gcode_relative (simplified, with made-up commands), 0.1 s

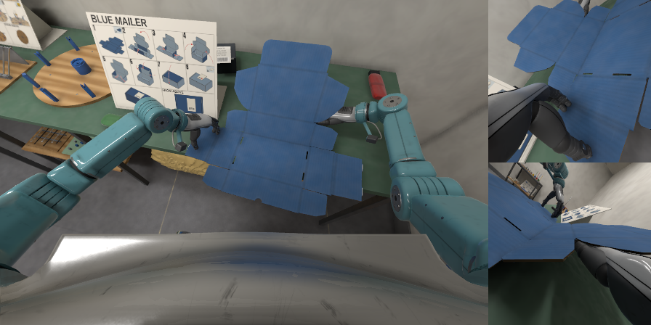R 552 -278 805, 13 27 -95, 41 86 30, 29, tips 56 104 74, 26 141 100, 4 153 102. L 495 135 817, 1 -1 -100, -71 70 -1, 78, tips 15 1 124, 21 -94 125, 5 -91 125. Base. Head 0 63. Camera 128 0 1348, 45 0 -89, 0 -100 0

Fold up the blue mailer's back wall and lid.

T1 G91 G1 X-12.1 Y2.8 Z7.7 A-2.3 B0.8 C0.3 S28.4
T1 M100 (thumb) -2.0 1.0 0.0
T2 G91 G1 X0.0 Y0.0 Z0.0 A0.0 B0.0 C0.0 S78.8
